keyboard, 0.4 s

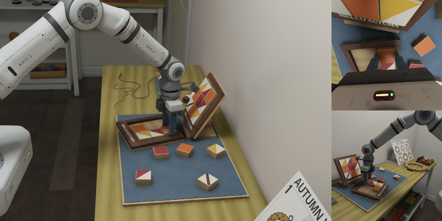R 38 728 1228, -1 100 0, 39 0 -92, 45. Base. Camera 780, 2 47 88, 100 -4 0

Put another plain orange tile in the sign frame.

> f5 s1 x10
